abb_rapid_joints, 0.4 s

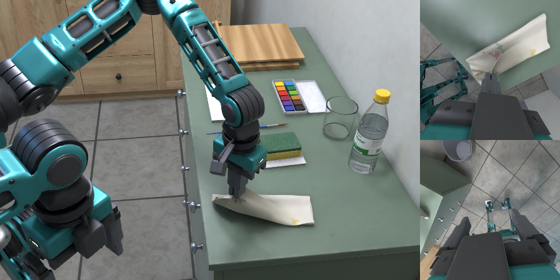R joints 109 3 -87 81 -71 97 -100, 405 63 1046, 0 0 -100, 0 -100 0, 94. L joints -29 123 6 102 116 -60 104, 404 430 902, 0 0 -100, 100 -2 0, 2. Torso joints 144. Camera 754 -111 1571, -47 60 -64, 78 62 1
T_ROB_R: MoveAbsJ [109.3,2.9,-86.7,81.4,-71.4,96.8,-99.8], vmax, fine, tool0;
T_ROB_R: g_MoveTo 94.0;
T_ROB_L: MoveAbsJ [-28.8,122.7,5.9,101.7,116.0,-60.5,103.5], vmax, fine, tool0;
T_ROB_L: g_MoveTo 2.1;
Set_torso [143.7];

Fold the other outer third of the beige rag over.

T_ROB_L: MoveAbsJ [-27.0,122.5,5.2,102.7,115.9,-61.4,103.9], vmax, fine, tool0;
T_ROB_L: g_MoveTo 4.3;
